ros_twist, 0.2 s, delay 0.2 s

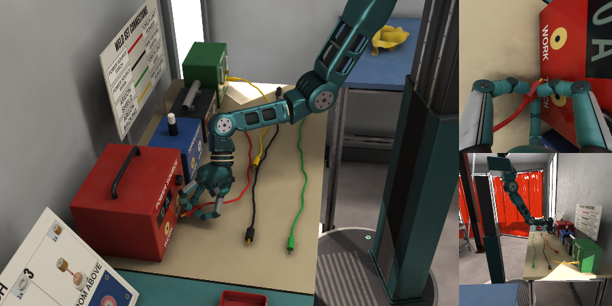R 603 183 30, 64 19 -74, 62 -70 36, 17, tips 0 -19 136, 10 6 134, -17 10 137. Base. Camera 543 1099 943, -5 -78 -62, -99 10 -5

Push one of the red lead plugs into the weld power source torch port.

twist: {linear: {x: -0.027, y: -0.019, z: 0.036}, angular: {x: -0.53, y: -0.23, z: -0.64}}
gripper: {position: 0.002}
thumb: {thumb_x: 0.000, thumb_y: 0.000, thumb_z: 0.000}
index: {index_x: 0.000, index_y: 0.000, index_z: 0.000}
middle: {middle_x: 0.000, middle_y: 0.000, middle_z: 0.000}
cmd_vel: {linear: {x: 0.000, y: 0.000}, angular: {z: 0.00}}
